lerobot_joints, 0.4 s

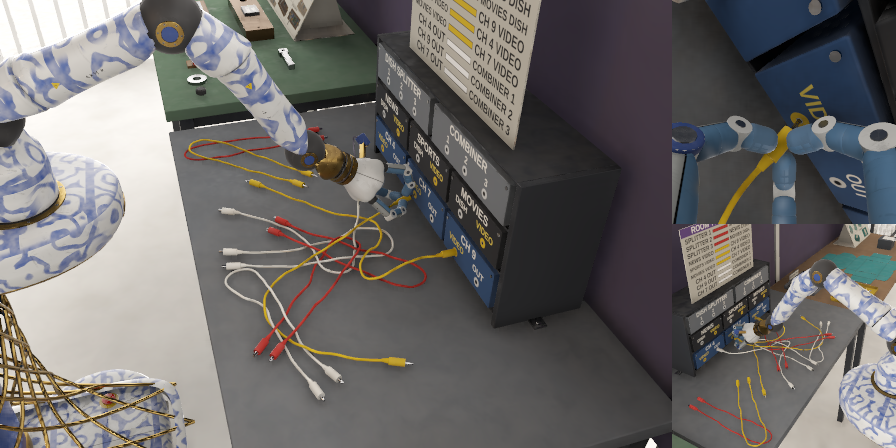R joints 11 60 5 89 -8 -23 58, 766 -64 863, 81 -1 -59, 28 -87 41, 11, tips 0 -14 132, 11 5 131, -12 7 132. Torso joints 572. Base. Camera 318 -1067 1628, 23 76 -60, 96 -29 -1
{"j1.pos": 10.6, "j2.pos": 60.0, "j3.pos": 5.3, "j4.pos": 89.3, "j5.pos": -7.6, "j6.pos": -22.8, "j7.pos": 58.5, "grip.pos": 7, "thumb_x.pos": 0.0, "thumb_y.pos": -14.2, "thumb_z.pos": 131.8, "index_x.pos": 10.7, "index_y.pos": 5.0, "index_z.pos": 131.3, "middle_x.pos": -12.0, "middle_y.pos": 7.1, "middle_z.pos": 131.9, "t1.pos": 571.8, "forward.pos": 0.0, "left.pos": 0.0, "turn_left.pos": 0.0}

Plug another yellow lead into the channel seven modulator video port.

{"j1.pos": 10.0, "j2.pos": 62.3, "j3.pos": 4.1, "j4.pos": 92.6, "j5.pos": -7.6, "j6.pos": -38.3, "j7.pos": 58.9, "grip.pos": 0, "thumb_x.pos": 0.0, "thumb_y.pos": -6.2, "thumb_z.pos": 126.8, "index_x.pos": 7.7, "index_y.pos": 3.9, "index_z.pos": 130.4, "middle_x.pos": -3.9, "middle_y.pos": -1.9, "middle_z.pos": 124.8, "t1.pos": 571.2, "forward.pos": 0.0, "left.pos": 0.0, "turn_left.pos": 0.0}
